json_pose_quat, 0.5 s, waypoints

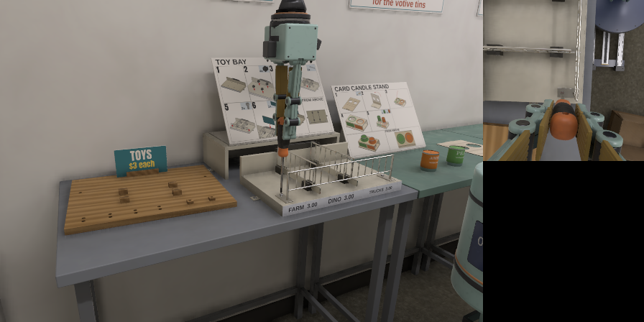R 528 -336 219, 0 0 -100, 11 99 0, 31. Base. Camera 1001 391 411, -41 -86 -31, -90 43 0
{"arm": {"position": [0.528, -0.336, 0.219], "rotation": [0.002, 0.053, 0.999, 0.001], "gripper": 0.031}, "base": [0.000, 0.000, 0.000]}

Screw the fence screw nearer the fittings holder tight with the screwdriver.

{"arm": {"position": [0.526, -0.339, 0.219], "rotation": [0.001, -0.348, 0.937, 0.002], "gripper": 0.022}}
